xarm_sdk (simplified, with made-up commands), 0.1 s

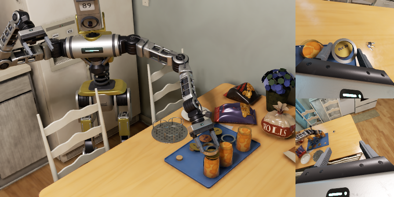R 421 -163 591, 63 53 -57, 64 -77 0, 88. L 599 577 157, 62 35 -70, 49 -87 0, 75. Base. Camera 1858 373 1148, -87 -4 -50, -2 100 -6
right.set_servo_cartesian([420.7, -162.8, 591.2, -179.8, -55.2, 39.8])
right.set_gripper_position(682)
left.set_servo_cartesian([598.9, 577.1, 156.5, -179.6, -45.3, 29.4])
left.set_gripper_position(580)
base.move(0.0, 0.0, 0.0)

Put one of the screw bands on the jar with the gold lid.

right.set_servo_cartesian([420.9, -163.1, 591.2, -179.8, -55.3, 39.7])
left.set_servo_cartesian([608.5, 585.8, 153.5, -179.6, -45.3, 29.3])
left.set_gripper_position(562)
